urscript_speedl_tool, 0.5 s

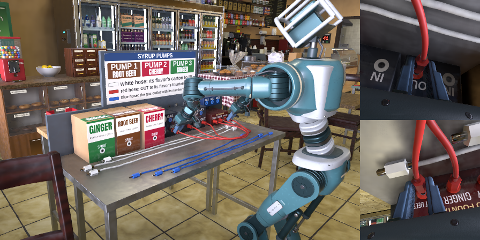R 334 487 1787, -40 81 42, -73 -1 -68, 18. L -7 483 1502, -38 82 43, -74 2 -68, 18. Base. Camera 1326, 0 27 96, 100 -2 0

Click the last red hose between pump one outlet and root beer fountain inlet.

speedl(in_tool([-0.022, -0.001, 0.016, 0.00, 0.01, 0.00]), a=5) # right
rq_move(254) # right
speedl(in_tool([-0.023, -0.001, 0.015, 0.00, 0.00, 0.00]), a=5) # left
rq_move(254) # left
set_base([-0.001, 0.000, 0.000])
